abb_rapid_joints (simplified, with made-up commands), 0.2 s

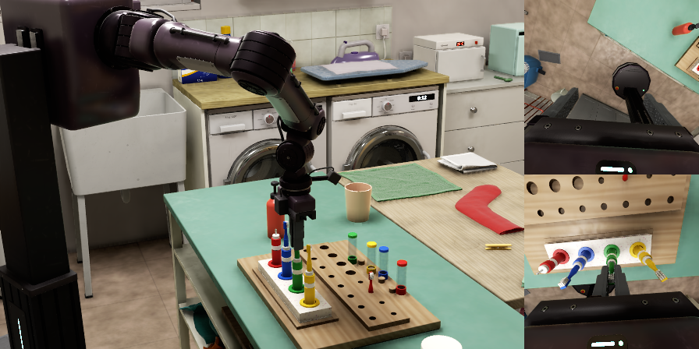R joints 70 87 -106 113 -56 -15 137, 309 -396 164, 0 0 -100, -42 -91 0, 8. L joints -2 135 22 124 -73 46 141, 368 301 534, 0 0 -100, 0 -100 0, 110. Torso joints 921. Base. Camera -718 -1385 809, 65 69 -32, 72 -69 -3
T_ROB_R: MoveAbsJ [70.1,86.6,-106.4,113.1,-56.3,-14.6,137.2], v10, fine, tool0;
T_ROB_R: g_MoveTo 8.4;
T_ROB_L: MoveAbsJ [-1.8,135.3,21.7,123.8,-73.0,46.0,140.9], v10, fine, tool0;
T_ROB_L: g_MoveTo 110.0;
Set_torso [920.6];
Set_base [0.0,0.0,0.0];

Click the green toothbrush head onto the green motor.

T_ROB_R: MoveAbsJ [69.9,87.1,-106.3,113.6,-56.2,-14.8,137.1], v10, fine, tool0;
T_ROB_R: g_MoveTo 24.4;
T_ROB_L: MoveAbsJ [-1.6,135.3,21.8,123.8,-73.2,46.2,140.8], v20, fine, tool0;
Set_base [0.1,0.1,0.0];
